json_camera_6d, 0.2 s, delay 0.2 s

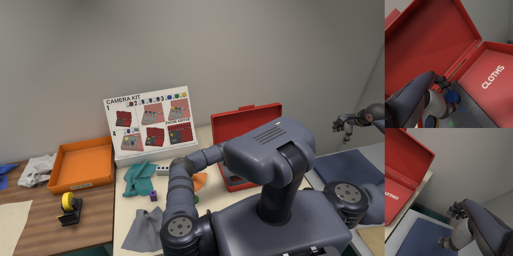R 638 31 1064, 7 76 64, -3 -64 76, 60, tips 15 10 124, 21 84 125, 4 84 125, -13 85 122, -27 86 109. L 272 136 1230, 7 76 65, -5 65 -76, 26, tips 17 -26 124, 24 -67 125, 7 -66 125, -10 -43 56, -22 -42 51. Base. Camera 977, -7 -76 -64
{"right": {"position": [0.638, 0.031, 1.064], "rotation": [-0.997, 0.077, 0.019, -0.035, -0.644, 0.764], "gripper": 0.060, "thumb": [0.015, 0.010, 0.124], "index": [0.021, 0.084, 0.125], "middle": [0.004, 0.084, 0.125], "ring": [-0.013, 0.085, 0.122], "little": [-0.027, 0.086, 0.109]}, "left": {"position": [0.272, 0.136, 1.230], "rotation": [0.996, -0.016, -0.083, -0.053, 0.650, -0.758], "gripper": 0.026, "thumb": [0.017, -0.026, 0.124], "index": [0.024, -0.067, 0.125], "middle": [0.007, -0.066, 0.125], "ring": [-0.010, -0.043, 0.056], "little": [-0.022, -0.042, 0.051]}, "base": [0.000, 0.000, 0.000]}

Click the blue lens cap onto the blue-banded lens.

{"right": {"position": [0.638, 0.031, 1.064], "rotation": [-0.997, 0.078, 0.017, -0.037, -0.644, 0.764], "gripper": 0.060, "thumb": [0.015, 0.010, 0.124], "index": [0.021, 0.084, 0.125], "middle": [0.004, 0.084, 0.125], "ring": [-0.013, 0.085, 0.122], "little": [-0.027, 0.086, 0.109]}, "left": {"position": [0.272, 0.135, 1.230], "rotation": [0.996, -0.016, -0.083, -0.053, 0.650, -0.758], "gripper": 0.037, "thumb": [0.016, -0.018, 0.124], "index": [0.024, -0.074, 0.125], "middle": [0.007, -0.073, 0.125], "ring": [-0.010, -0.043, 0.057], "little": [-0.022, -0.042, 0.051]}, "base": [0.000, 0.000, 0.000]}
